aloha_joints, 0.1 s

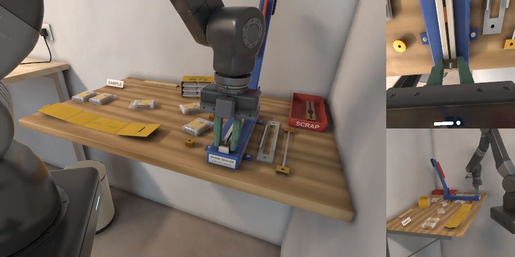R joints -25 34 106 0 40 -30, 444 108 53, -1 0 -100, 82 -57 0, 25. Torso joints 470. Base. Camera 291 -281 309, 18 86 -47, 98 -20 1
[-0.438, 0.597, 1.844, -0.001, 0.706, -0.528, 0.23, 0.470, 0.000, 0.000, 0.000]

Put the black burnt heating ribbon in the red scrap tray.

[-0.438, 0.593, 1.843, -0.001, 0.711, -0.528, 0.18, 0.470, 0.000, 0.000, 0.000]
